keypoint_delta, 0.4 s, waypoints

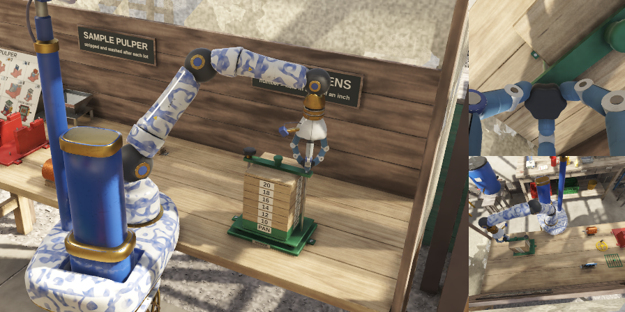R 236 784 1435, -1 100 1, 15 -1 99, 29, tips 0 -24 145, 19 11 145, -19 11 145. Base. Camera 1859, 1 47 88, 100 -3 0

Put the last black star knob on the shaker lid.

R503505501502500514498501485t500519491i477487486m522487486 B500500500
